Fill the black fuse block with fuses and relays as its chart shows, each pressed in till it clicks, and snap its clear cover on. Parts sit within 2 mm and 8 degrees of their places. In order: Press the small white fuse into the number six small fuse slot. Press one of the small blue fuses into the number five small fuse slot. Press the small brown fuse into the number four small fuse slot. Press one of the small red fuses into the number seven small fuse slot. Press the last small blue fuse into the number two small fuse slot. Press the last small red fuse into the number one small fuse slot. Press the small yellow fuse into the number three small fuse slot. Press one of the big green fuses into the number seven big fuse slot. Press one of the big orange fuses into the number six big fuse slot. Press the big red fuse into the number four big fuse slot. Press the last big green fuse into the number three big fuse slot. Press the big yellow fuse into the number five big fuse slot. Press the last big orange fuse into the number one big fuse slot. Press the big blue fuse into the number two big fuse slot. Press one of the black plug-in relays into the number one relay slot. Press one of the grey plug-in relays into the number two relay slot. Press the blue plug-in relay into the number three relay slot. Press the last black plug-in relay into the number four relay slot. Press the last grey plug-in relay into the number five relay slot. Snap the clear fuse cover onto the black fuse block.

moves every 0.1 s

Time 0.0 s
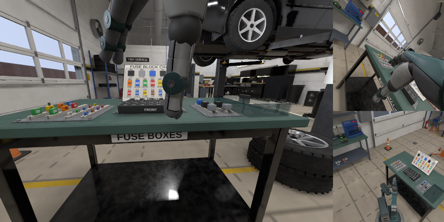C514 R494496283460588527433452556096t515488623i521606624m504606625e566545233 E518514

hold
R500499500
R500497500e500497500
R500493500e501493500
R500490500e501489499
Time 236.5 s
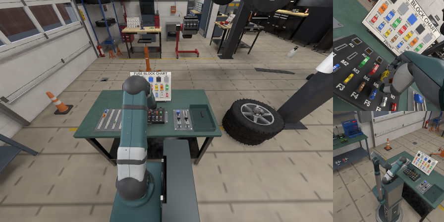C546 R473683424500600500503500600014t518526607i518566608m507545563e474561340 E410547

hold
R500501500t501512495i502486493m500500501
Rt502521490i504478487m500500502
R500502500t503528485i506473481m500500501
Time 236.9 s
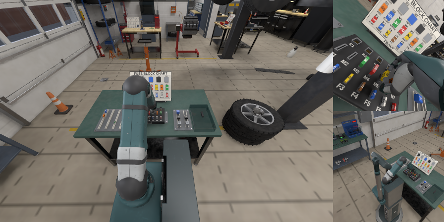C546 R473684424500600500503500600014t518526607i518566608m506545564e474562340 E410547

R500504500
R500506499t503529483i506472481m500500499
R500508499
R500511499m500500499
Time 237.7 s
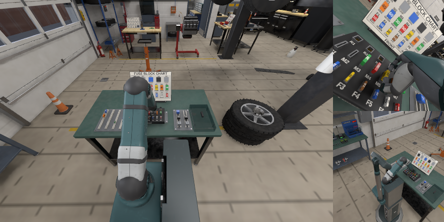C546 R473687424500600501503499600014t518527607i517566608m507545563e474564342 E410547

hold
hold
R500505498t501516493i503484492
R500501499t500499500i500499500
R500500499t500498500i500502500
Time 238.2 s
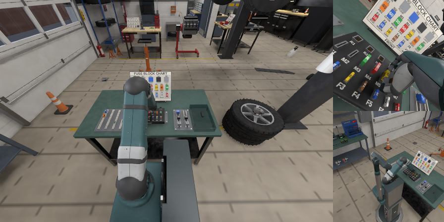C546 R473687423500600500503500600014t518527607i518566608m507545563e474563342 E410547

R500498499t499495500i499504500
R501490501t499494500i499506500m500499503
R501482503t499497500i499505500m500499506
R500486502i500502500m500500506
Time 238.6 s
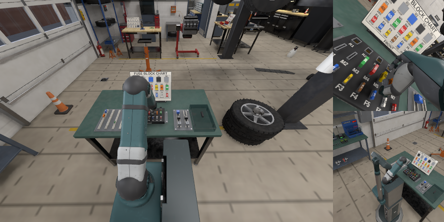C546 R473683424500600500503500600022t517521607i517572608m507544566e474561340 E410547

Rm500500506
Rm500500505
hold
Rm500500502
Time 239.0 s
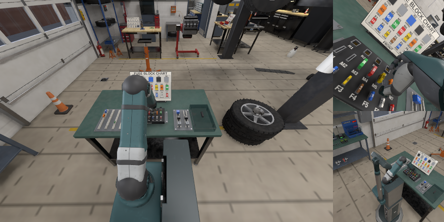C546 R473681424500600500503500600022t517522607i517572608m507544573e474561339 E410547

B505500500
B513500500
R499500500 B522500500
B531500500
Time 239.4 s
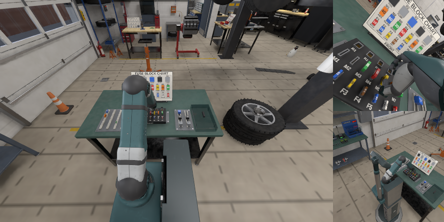C546 R472681424500600500503500600022t517522607i517572608m507544574e474561339 E410547

B539500501
B547500501
B553500501
B559500501
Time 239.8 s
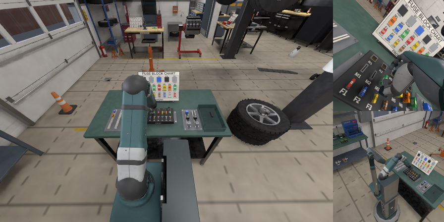C546 R473681424500600500503500600022t517522607i517572608m507544574e474561339 E410547

B564500501
B567500501
B569500502
B571500502
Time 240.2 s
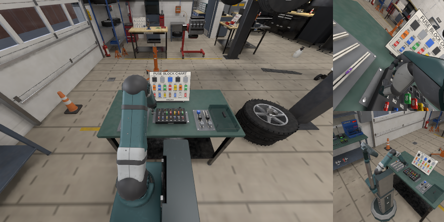C546 R473681424500600500503500600022t517522607i517572608m507544574e474561339 E410547

B572500501
B570500501
B566500501
B563500501
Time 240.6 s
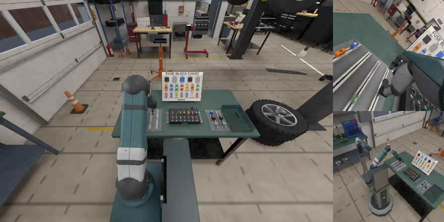C546 R473681424500600500503500600022t517522607i517572608m507544574e475561339 E410547

B559500501
B553500501
B546500501
B538500501
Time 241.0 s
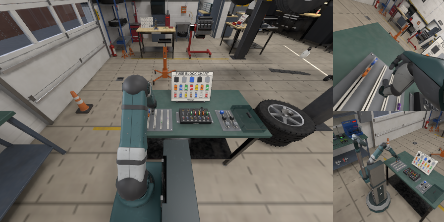C546 R473681424500600500503500600022t517522607i517572608m507544574e475561339 E410547

B530500501
B521500500
B512500500
hold
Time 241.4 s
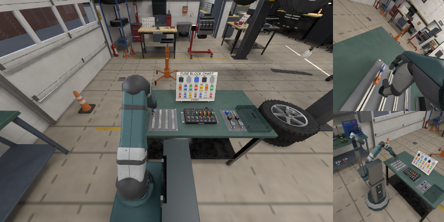C546 R473681424500600500503500600022t517522607i517572608m507544574e475561339 E410547

hold
hold
hold
hold
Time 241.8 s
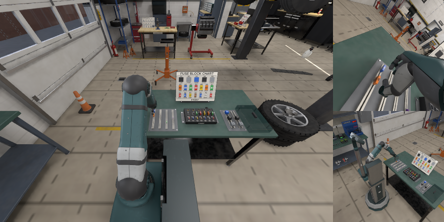C546 R473681424500600500503500600022t517522607i517572608m507544574e474561339 E410547

hold
R501510500
R502520500
R502526501
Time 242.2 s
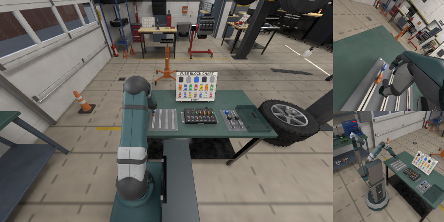C546 R473686424500600500503500600022t517522607i517572608m507544574e475563342 E410547

R501527501500501500500
R501522500
R500515499500500500500
hold
